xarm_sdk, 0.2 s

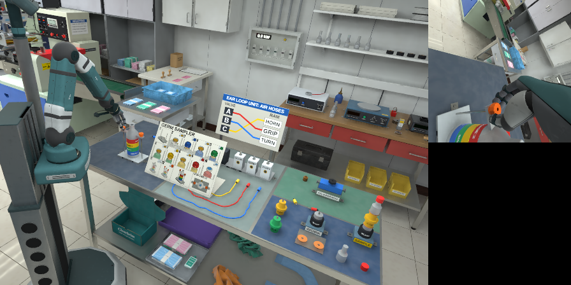R 316 372 1034, 30 -6 -95, 21 98 0, 18, tips 12 29 124, 25 63 125, 6 62 125. Base. Camera 335 -1233 1786, 29 83 -47, 95 -29 9
arm.set_servo_cartesian([315.7, 372.3, 1034.1, 179.8, 17.9, 167.9])
arm.set_gripper_position(162)
arm.move_thumb(12.4, 29.1, 124.0)
arm.move_index(24.6, 62.6, 125.2)
arm.move_middle(6.2, 62.2, 124.7)
base.move(0.0, 0.0, 0.0)

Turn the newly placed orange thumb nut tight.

arm.set_servo_cartesian([316.7, 371.1, 1034.7, 179.7, 8.1, 155.0])
arm.set_gripper_position(30)
arm.move_thumb(19.2, 58.2, 111.9)
arm.move_index(21.9, 48.9, 120.2)
arm.move_middle(5.3, 49.2, 119.2)
base.move(-0.1, 0.0, 0.0)
